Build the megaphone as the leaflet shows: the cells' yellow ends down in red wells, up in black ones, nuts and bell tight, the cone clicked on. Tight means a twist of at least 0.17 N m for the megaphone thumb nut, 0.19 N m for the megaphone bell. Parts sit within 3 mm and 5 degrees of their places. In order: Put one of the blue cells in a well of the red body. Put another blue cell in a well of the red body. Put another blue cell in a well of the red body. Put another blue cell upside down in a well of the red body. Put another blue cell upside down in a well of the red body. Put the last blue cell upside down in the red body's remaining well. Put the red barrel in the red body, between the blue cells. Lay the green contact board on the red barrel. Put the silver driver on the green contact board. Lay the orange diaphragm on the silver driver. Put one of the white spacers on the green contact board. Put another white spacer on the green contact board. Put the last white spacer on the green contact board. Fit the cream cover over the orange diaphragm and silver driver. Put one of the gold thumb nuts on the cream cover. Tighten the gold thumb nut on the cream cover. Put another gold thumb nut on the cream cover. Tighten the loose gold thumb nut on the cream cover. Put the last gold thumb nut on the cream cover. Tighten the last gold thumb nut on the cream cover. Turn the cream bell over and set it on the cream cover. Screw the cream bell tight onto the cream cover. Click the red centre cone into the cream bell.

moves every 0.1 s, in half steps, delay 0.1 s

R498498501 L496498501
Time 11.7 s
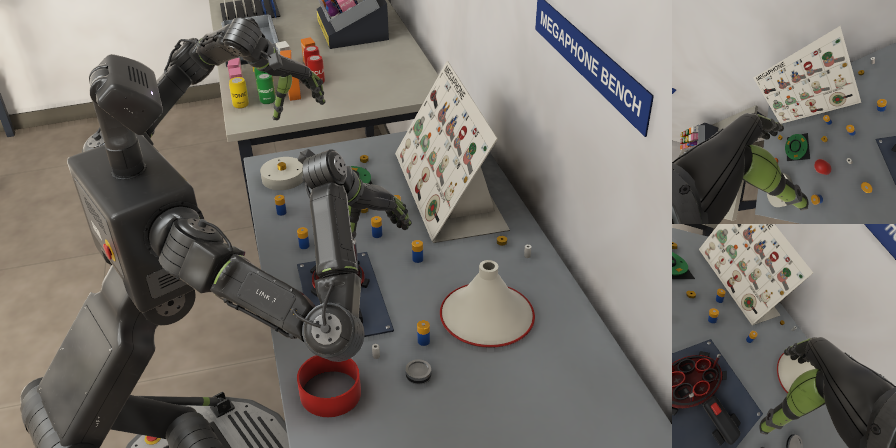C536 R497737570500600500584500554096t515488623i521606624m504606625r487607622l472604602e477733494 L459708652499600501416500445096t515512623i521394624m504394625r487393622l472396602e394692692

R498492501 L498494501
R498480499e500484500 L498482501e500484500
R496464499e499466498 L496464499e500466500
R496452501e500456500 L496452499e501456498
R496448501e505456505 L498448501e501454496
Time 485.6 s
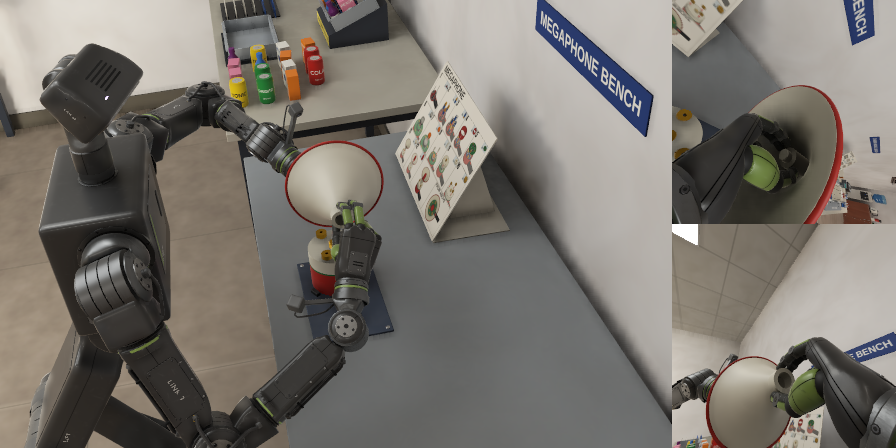C536 R484712549483500599542410507029t515523624i523567625m506568625r490543556l478542551e425763463 L481714565527503404417450475029t515476624i524432626m506431625r490460566l478461559e403709666

Lt500502500i500501499m500505500
Rt503528491 Lt500493499i499504499m500502499
Lt501481496i499508498m500505498r500500498l501500498
Lt503471491i498513497m499509496r500500497
Lt503471490i498515495m499512495r500500497l501499497
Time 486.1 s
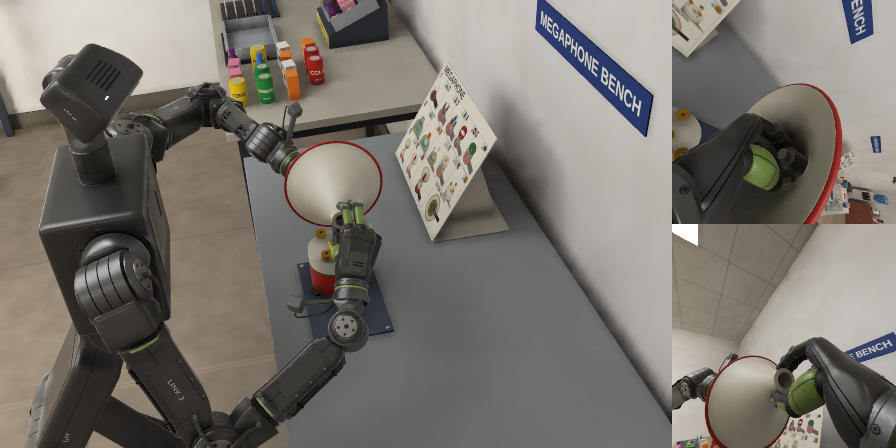C536 R484712549483500599542410507029t515523624i523567625m506568625r490543556l478542551e425763462 L481714565527503404417450475026t515474624i524433626m506433625r490460564l479461558e404709666

Lt503472490i498517495m500513495r500500497
Lr500500497l501500498
R496496499501500498500t502522494i499491498m500488496 Lm500513495r500500497l500500498
Rt501507499i500497500m500496499 Lr500500497l500500498
Rt500499500i500501500m500501500
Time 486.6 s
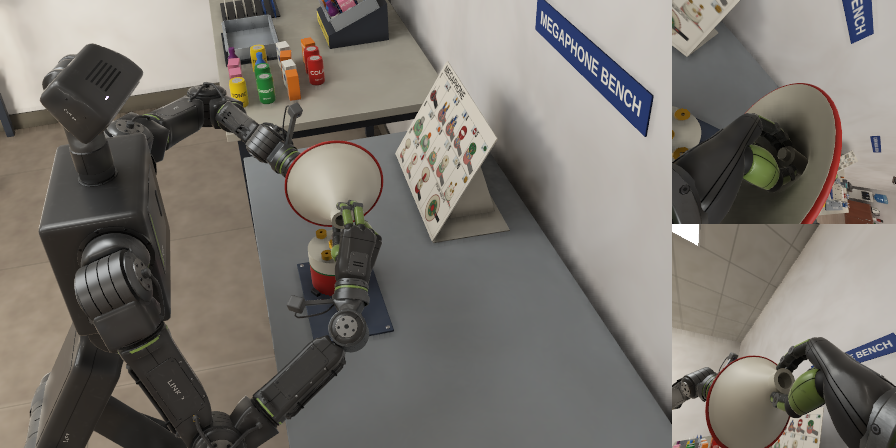C536 R484712549483500599541409507030t515522624i524567625m507568625r490543556l478542551e425763463 L481714565527503404417450475025t515474624i524434626m506434625r490460560l479460554e404709666

R498498499t500497500i500503500m500503500 Lr500499497l500499498
Rt500496500i500505500m500505500
Rt501495500i500508500m500508500r500498504l500498504
Rt501497500m500506500r500499503l500499503 L499498498r499499499l500499498
Rm500503500r500498507l501498506
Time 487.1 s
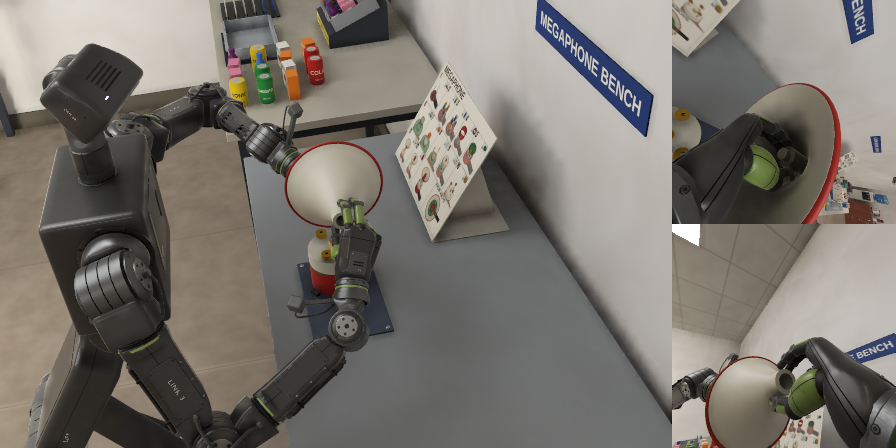C536 R484712549483500598541409507044t515516624i524575625m507576625r490542559l478540554e426763463 L481714565527503404417450475025t514474624i524434626m506434625r490459557l478459552e404709666

Rt500501500r500500504
Rr500500504l500500503 Lr500498499
R497498495r500500502l500500502
R501498480r500500502e494502498
R504498464e490504497
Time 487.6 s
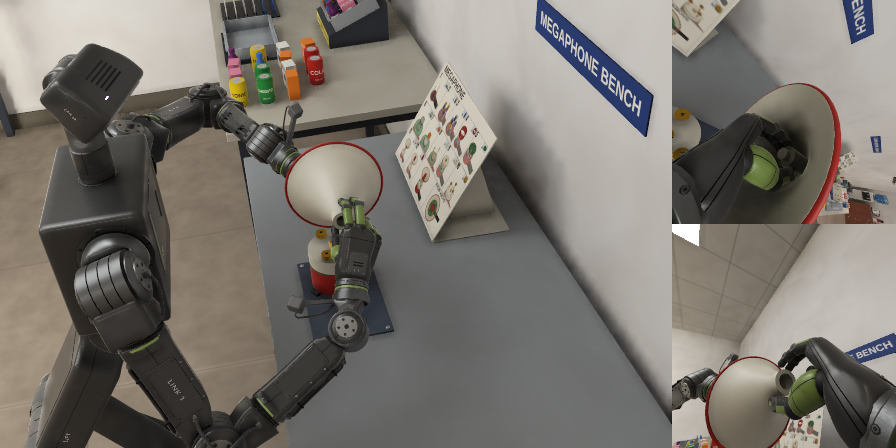C536 R484712547483500599541409507044t515517624i524576625m507577625r490541564l478539559e425763462 L481714565527503404417450475025t514474624i524434626m506433625r490457556l478458551e404709666

R506498454r500499501l500500501e490502491
R506498454r500499501e494498484 Lt505472491
R502498471
hold
R498498499l501500500 L498496499
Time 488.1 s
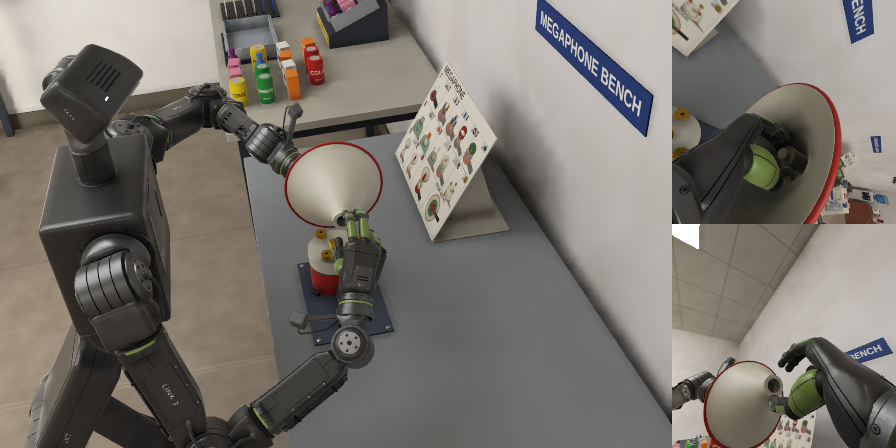C536 R485712539483500599541409507044t515517624i524576625m507577625r490540566l478539559e423763460 L481714564527503404417450475025t515474624i524434626m506434625r490457556l478458551e404709666

hold
hold
hold
R500506485485504500500 L496500507514498502500
R504514470467508499500 L493504517528498503500e503458505
R508522455453512498500 L492504523540500507500
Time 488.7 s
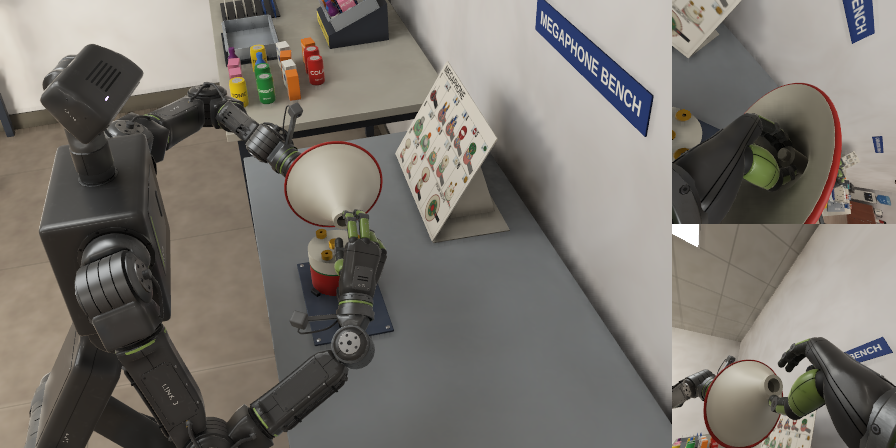C536 R486713537485507599542410513044t515517624i524576625m507577625r490540566l479539559e424759452 L481715566528510404418451471025t515474624i524434626m506434625r490457556l478458551e404705666

R512528449445514497500 L491504525547500509500
R512532447439516496500e508404386 L491506526549500509500
R512532447439516496500e508390394 L490506528550500507500
R511532451438516498500 L492508529550500507500
R513532454438516498500 L493508527550500507500
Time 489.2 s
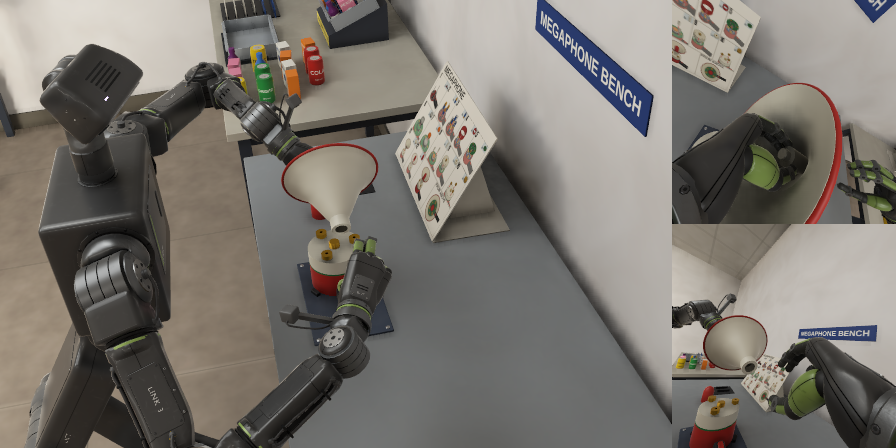C536 R490724523499557582544426552044t515517624i524576625m507577625r490540566l479539559e426733425 L479719574525552418421462452025t515474624i524434626m506434625r490457556l478458551e408694666

R513532454437516495500 L493508527550498507500
R513534454439514496500 L493510527549498509500
R513534454441514496500 L493510527549498509500e540464474
R512532456443516497500 L493512525550500507500e538460473
R509526465453514498500 L493512525550500507500e542468466
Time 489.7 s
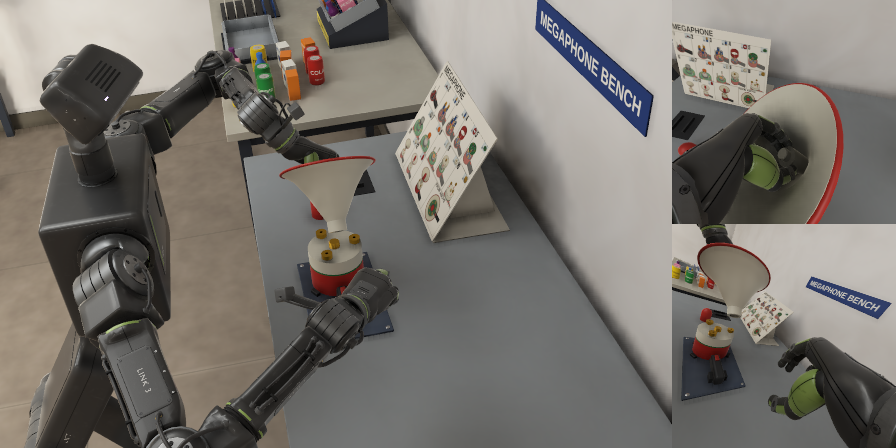C536 R495735509510592538552462577044t515517624i524576625m507577625r490540566l479539559e429714417 L477723583520585451424482437025t515474624i524434626m506434625r490457556l478458551e418684660

R506518477468508497500 L493514525550498507500e542472466
R503508488482504497500 L493518525550498507500
L493522525550500507500
L492534521545500508500e540480461
L493546519540500507500e537476456
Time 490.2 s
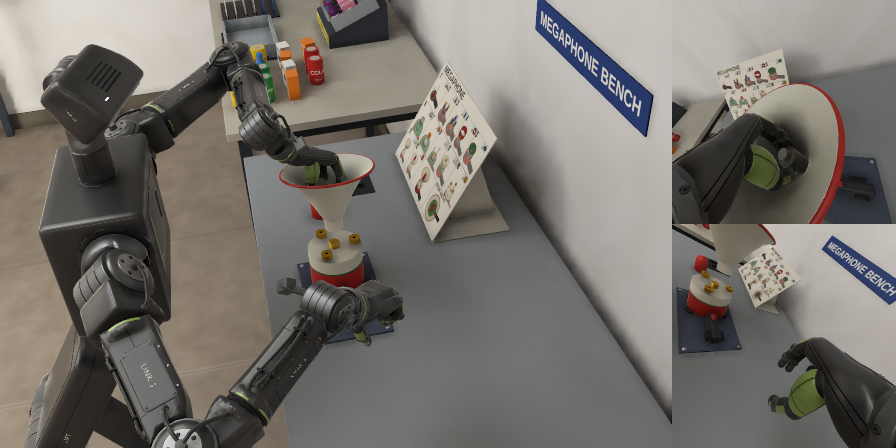C536 R497739503513598518556478580044t515517624i524576625m507577625r490540566l479539559e431714418 L475730591513599495425506434025t516474625i524434626m506434625r490457556l478458551e429678649

L494548513526498503500e529492469
L496544507e517512484
L497526503502500501500e507514496
hold
hold
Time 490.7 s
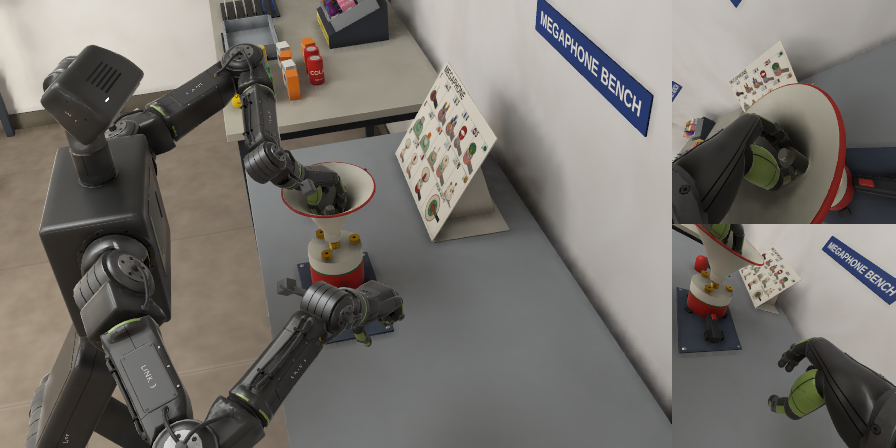C536 R497739503513598518556478580044t515517624i524576625m507577625r490540566l479539559e431714418 L475740594510599511425515436025t516474625i524434626m506434625r490457556l478458551e433679645

L496498499
hold
hold
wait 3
R495498503 L497496503
R495498505 L496496505
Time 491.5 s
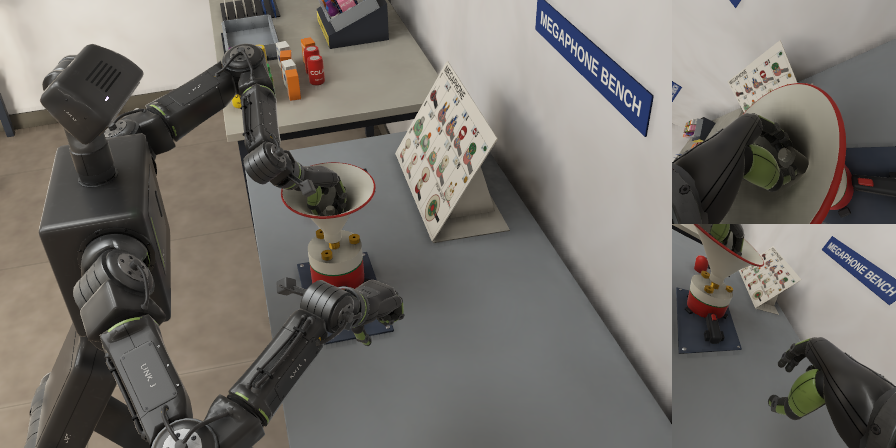C536 R497739503513598518556478580044t515517624i524576625m507577625r490540566l479539559e431714418 L474740594510599511425515436025t516474625i524434626m506434625r490457556l478458551e433679645

hold
hold
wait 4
L498498501498500499500
L499502504
L498506506496500499500
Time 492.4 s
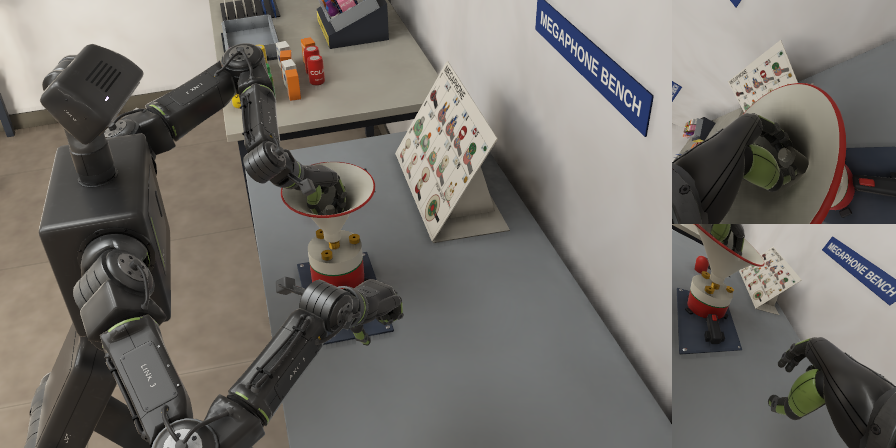C536 R496739504513598518556478580044t515517624i524576625m507577625r490540566l479539559e431714418 L474740594510599510425514436025t516474625i524434626m506434625r490457556l478458551e433679646

L498510506
L497510503498500499500t503471489i497517494m500511495
L498508501
L498508501
L498508501
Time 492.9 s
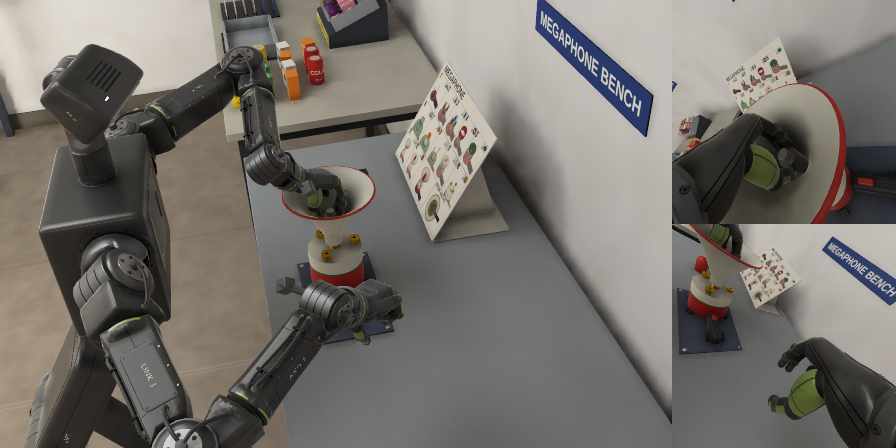C536 R496739504513598518556478580044t515517624i524576625m507577625r490540566l479539559e431714418 L474743595511599508425513435025t515474624i524434626m507434625r490457556l478458551e432681647

L498508501
L498508501
L498508501
L496508499
L498498501
